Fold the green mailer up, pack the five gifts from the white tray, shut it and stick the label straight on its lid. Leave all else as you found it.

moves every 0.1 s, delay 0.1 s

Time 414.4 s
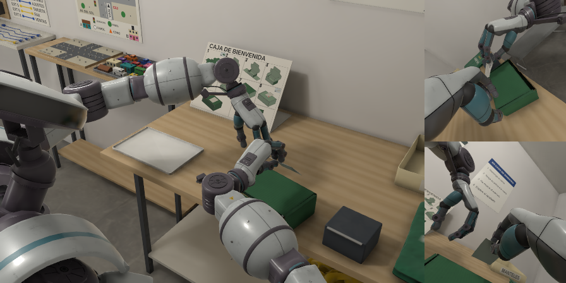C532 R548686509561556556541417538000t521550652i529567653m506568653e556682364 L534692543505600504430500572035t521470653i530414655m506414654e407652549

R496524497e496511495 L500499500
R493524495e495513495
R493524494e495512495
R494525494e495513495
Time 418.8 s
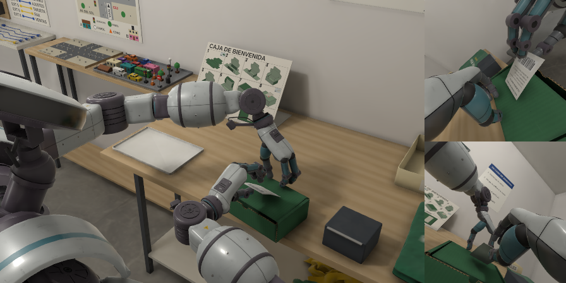C532 R527688490561555557540417538025t521534653i530579654m506580654e554688357 L553706522505600504430501572035t521469653i530414655m506414654e423659542

R479470479t500491500i500508501m500507501e503493504
R489486490t500487499i500510500m500510500
R498497498t500486499i500510500m500510500 Lt500498500i500501500
Rt500489500 Lt500499500m500499500
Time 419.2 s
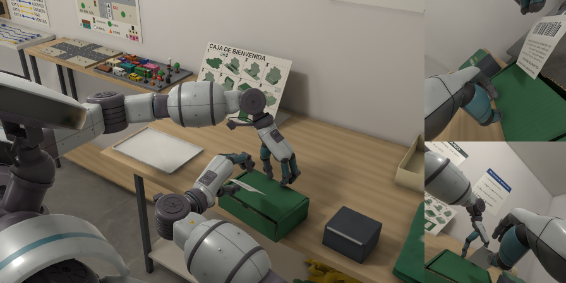C532 R521679485561556557541417538051t521520652i530591654m506592655e554686358 L553706522505600505430500572032t521468653i530416654m506416654e423658542

Rt500493500
Lt500500499i500499500
Rt501500500 Lt500501500
R502501502t501502500
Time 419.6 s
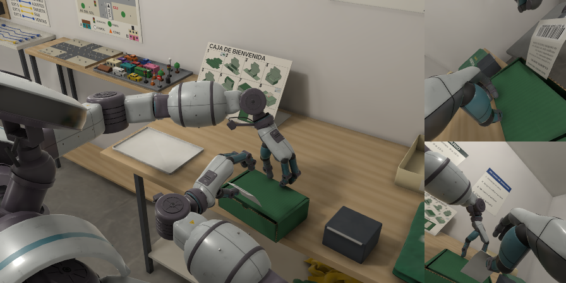C532 R521679485561556557541417538057t521516652i530593654m506594655e554686358 L553706522505600504430500572033t521469653i530416654m506415654e423658542

Rt501504501 Lt500499500
Rt500505501 Lt500498500i500500501
Rt500505501
hold
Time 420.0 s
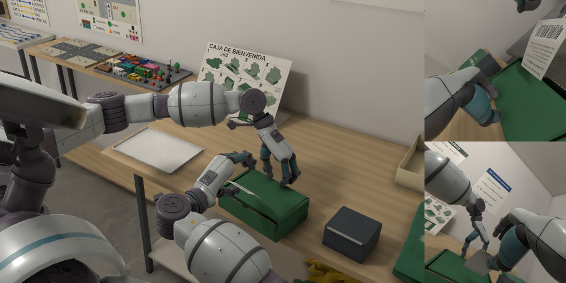C532 R522680485561556557541417538052t522521653i530593654m506594655e554686358 L553706522505600504430500572033t521469653i530417654m506415654e423658542

Rt500503500 Lt500499500
Li500499500
Rt499502500
Lt500500501
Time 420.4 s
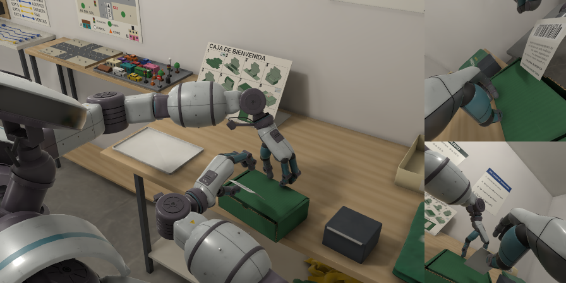C532 R522679485561556557541417538049t522523653i530593654m506594655e554686358 L553706522505600504430501572033t521468653i530417654m506415654e423658542

Li500499500
Lt500501500
hold
Rt500499500 L499502502
